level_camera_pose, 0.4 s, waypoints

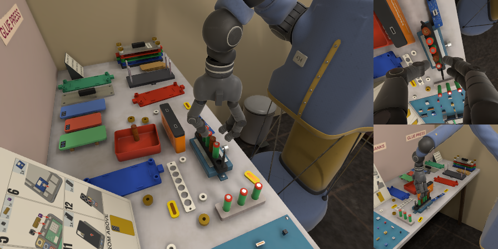R 64 403 430, 0 100 0, 100 0 -3, 34, tips 0 -24 177, 15 25 178, -15 39 178. Camera 530, -2 66 75, 100 2 0
R516601357500600500600500497034t500500500i500500500m500500500

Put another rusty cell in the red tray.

R516610357500600500600500497034t500499499
